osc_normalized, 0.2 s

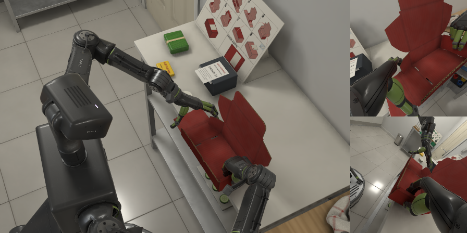R 484 -34 891, -2 9 -100, -12 99 9, 7, tips 14 35 124, 24 57 123, 7 57 124, -10 44 56, -22 42 51. L 448 221 888, -3 -43 -90, -99 12 -2, 96, tips 15 36 106, 20 -130 106, 4 -130 108, -13 -131 104, -31 -124 85. Base. Camera 89 -696 2244, 18 58 -80, 95 -32 -2

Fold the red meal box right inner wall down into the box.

[0.000, 0.000, 0.000, 0.000, 0.000, 0.000, 1.00, 0.000, 0.000, 0.000, 0.000, 0.000, 0.000, 0.000, 0.000, 0.000, 0.000, 0.000, 0.000, 0.000, 0.000, 0.000, -0.002, -0.052, 0.011, -0.013, -0.037, 0.092, -1.00, 0.000, 0.000, 0.000, 0.000, 0.000, 0.000, 0.000, 0.000, 0.000, 0.000, 0.000, 0.000, 0.000, 0.000, 0.000, 0.000, 0.000, 0.000]
